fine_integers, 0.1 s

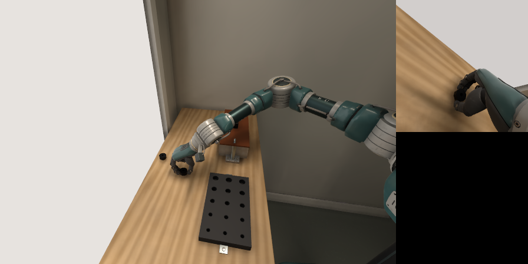R 646 -264 868, -1 0 -100, 99 -11 -1, 27, tips 15 24 125, 23 66 126, 6 65 126, -10 40 66, -22 39 59. Base. Camera 545 248 1439, 6 -81 -59, -100 -6 -1
64633,-26392,86817,-23398,-20878,88,2698,1502,2355,12454,2340,6585,12584,625,6521,12589,-1028,3989,6605,-2173,3936,5932,0,0,0

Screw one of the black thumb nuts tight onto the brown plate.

64631,-26388,86811,-23396,-20884,94,1115,1502,2455,12354,2340,6385,12484,625,6421,12489,-1032,3981,6607,-2092,3889,5944,-15,-18,1
